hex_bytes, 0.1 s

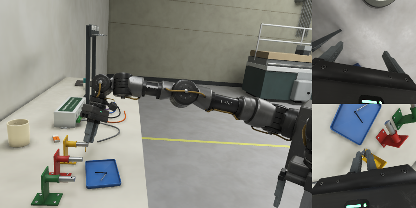R -214 388 823, -13 90 -41, -41 -43 -81, 15. L 375 361 463, 0 100 0, 77 0 -64, 110. Camera 1278, 2 27 96, 100 -9 0

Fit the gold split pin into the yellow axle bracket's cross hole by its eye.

8088057878097F87FCDE1800800800800800800000
